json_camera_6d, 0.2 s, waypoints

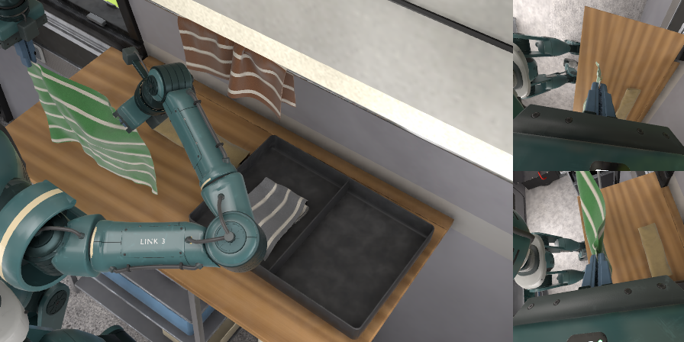R -249 -101 1360, -49 23 84, 60 -60 52, 2. L -475 -233 1461, -1 63 77, 60 -61 51, 3. Base. Camera 1290, 0 -63 -78
{"right": {"position": [-0.249, -0.101, 1.360], "rotation": [-0.628, -0.763, -0.156, 0.603, -0.603, 0.522], "gripper": 0.002}, "left": {"position": [-0.475, -0.233, 1.461], "rotation": [-0.797, -0.470, 0.379, 0.603, -0.614, 0.509], "gripper": 0.003}, "base": [0.000, 0.000, 0.000]}

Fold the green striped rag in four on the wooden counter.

{"right": {"position": [-0.238, -0.082, 1.345], "rotation": [-0.635, -0.760, -0.139, 0.599, -0.598, 0.532], "gripper": 0.000}, "left": {"position": [-0.469, -0.217, 1.448], "rotation": [-0.798, -0.467, 0.382, 0.603, -0.606, 0.519], "gripper": 0.001}, "base": [0.000, 0.000, 0.000]}
